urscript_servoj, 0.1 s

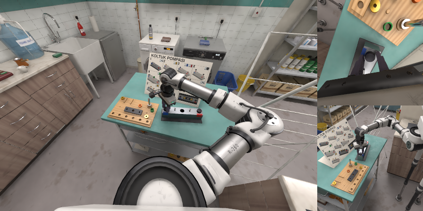R joints 64 92 -87 118 -86 92 -67, 670 -34 954, 0 0 -100, 85 52 0, 34. Torso joints 667. Camera 248 2 1456, 66 1 -75, 2 -100 0
servoj([1.1085, 1.6102, -1.5132, 2.0546, -1.5061, 1.6015, -1.1735])
rq_move(175)
set_torso([0.667])

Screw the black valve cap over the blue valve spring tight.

servoj([1.1081, 1.6099, -1.5135, 2.0534, -1.5050, 1.6018, -1.1796])
